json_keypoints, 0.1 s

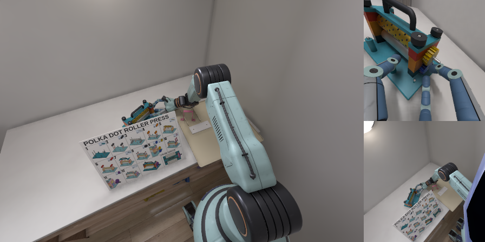R 641 76 44, 44 80 -40, 80 -55 -24, 50, tips 0 -62 148, 16 10 147, -14 13 147. Base. Head -26 54. Camera 37 178 732, 52 -25 -81, -44 -90 0
{"arm": {"points": [588.2, -20.5, 92.5, 612.5, 95.5, 52.6, 668.6, 56.6, 35.7], "thumb": [0.0, -62.4, 148.3], "index": [15.6, 10.0, 146.9], "middle": [-13.6, 12.8, 147.2]}, "base": [0.0, 0.0, 0.000], "head": [-0.452, 0.948]}

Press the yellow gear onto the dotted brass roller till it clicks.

{"arm": {"points": [576.3, -28.2, 103.1, 603.3, 88.5, 68.1, 658.8, 51.2, 53.5], "thumb": [0.0, -59.4, 147.2], "index": [15.3, 9.4, 146.1], "middle": [-13.9, 12.7, 147.3]}, "base": [0.1, -0.1, 0.000]}
